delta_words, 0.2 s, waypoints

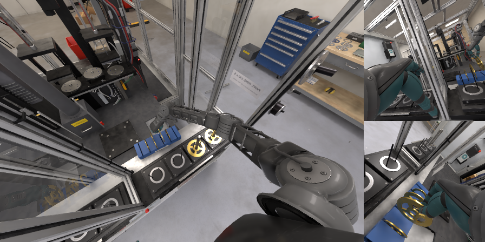R -162 762 399, -1 98 18, -80 10 -59, 0, tips 16 39 124, 17 53 124, 5 53 125, -12 50 120. L -141 707 -186, -33 74 59, 67 62 -41, 96, tips 15 12 123, 21 -106 124, 4 -106 125, -13 -107 122. Base. Camera 986, 0 85 53, 100 0 0

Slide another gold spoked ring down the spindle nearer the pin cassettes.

R right 12 up 30 near 7 tipaway 6 ccw 10 tipright 8t503530485i503484492m500490495r501500500 L right 0i500500500m500500500 B500500500
